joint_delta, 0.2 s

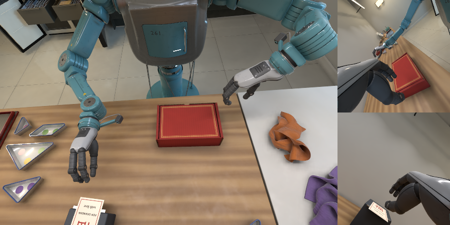R joints 64 35 -55 84 -34 -34 95, 772 -217 140, 84 11 -53, 54 -7 84, 23, tips 15 28 124, 21 65 125, 4 66 125. L joints 97 53 -66 87 114 -78 -45, 558 229 188, 2 -8 -100, -21 97 -8, 45, tips 15 -17 124, 21 -77 125, 4 -77 125. Torso joints 187. Base. Camera 885 45 633, -53 -6 -84, 0 100 -7

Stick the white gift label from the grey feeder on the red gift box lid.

R477465511421393543584501t500500500i500500500m501500501 L499500500499500500499501t500500500i500500500m500501500 B500500500
